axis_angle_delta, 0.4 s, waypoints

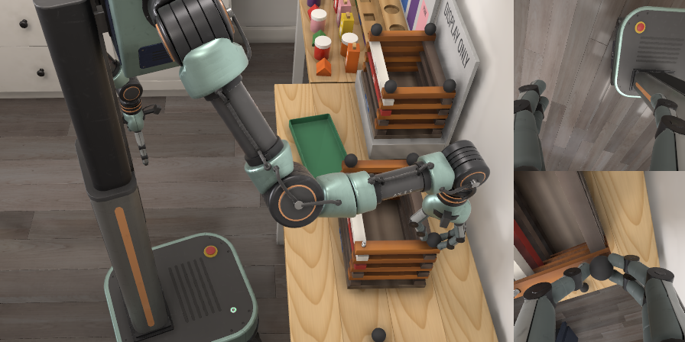R 484 -464 984, 0 0 -100, 79 -61 0, 19, tips 0 -18 144, 12 18 146, -12 18 146. L 0 301 677, 0 0 -100, 0 -100 0, 126, tips 0 75 145, 12 -74 147, -12 -74 147. Base. Camera -116 -985 2044, 23 59 -77, 93 -36 1

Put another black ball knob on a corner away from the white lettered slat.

right position: 0.3 0.1 -0.2; rotation: 0.00 0.00 -1.00 54.1; gripper: 0.5; thumb: 0.0 2.6 -1.3; index: 0.0 -2.2 -0.9; middle: 0.0 -2.1 -0.8
left position: 0.0 -0.1 0.0
base: 0.0 0.0 -0.1
